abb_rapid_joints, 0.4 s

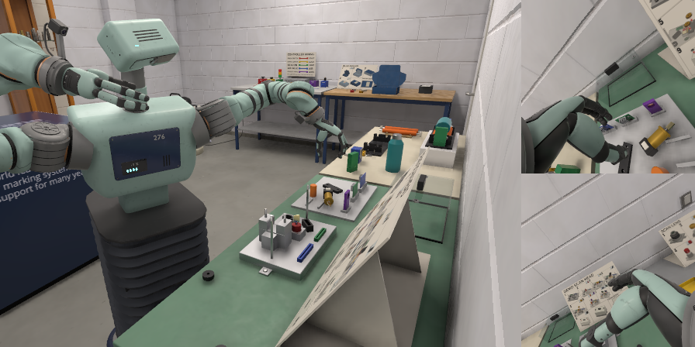R joints 84 82 -21 134 108 -66 143, 400 -75 399, 3 95 -30, 98 -8 -16, 81, tips 13 -10 103, 18 89 104, 3 90 105. L joints 116 138 -98 137 -140 97 -137, 337 493 158, 0 0 -100, -67 -74 0, 47, tips 12 -10 104, 18 -69 105, 3 -69 105. Torso joints 186. Base. Camera 1022 -229 469, -78 52 -36, 56 83 -2
T_ROB_R: MoveAbsJ [83.9,81.7,-20.8,133.6,107.7,-65.5,143.2], vmax, fine, tool0;
T_ROB_R: g_MoveTo 80.6;
T_ROB_R: Set_thumb [12.6,-10.3,103.3];
T_ROB_R: Set_index [17.8,89.0,104.3];
T_ROB_R: Set_middle [3.4,89.6,105.3];
T_ROB_L: MoveAbsJ [116.3,137.6,-98.2,137.4,-140.3,96.5,-137.0], vmax, fine, tool0;
T_ROB_L: g_MoveTo 46.7;
T_ROB_L: Set_thumb [12.4,-9.9,104.4];
T_ROB_L: Set_index [17.6,-68.9,105.4];
T_ROB_L: Set_middle [3.4,-69.4,105.3];
Set_torso [186.0];
Set_base [0.0,0.0,0.0];

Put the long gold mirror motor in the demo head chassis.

T_ROB_R: MoveAbsJ [83.8,81.7,-20.8,133.6,107.7,-65.5,143.2], vmax, fine, tool0;
T_ROB_L: MoveAbsJ [117.4,137.9,-104.7,138.5,-143.8,93.0,-133.3], vmax, fine, tool0;
T_ROB_L: g_MoveTo 46.8;
T_ROB_L: Set_thumb [12.6,-9.6,104.5];
T_ROB_L: Set_index [17.7,-68.3,105.6];
T_ROB_L: Set_middle [3.3,-69.5,105.3];
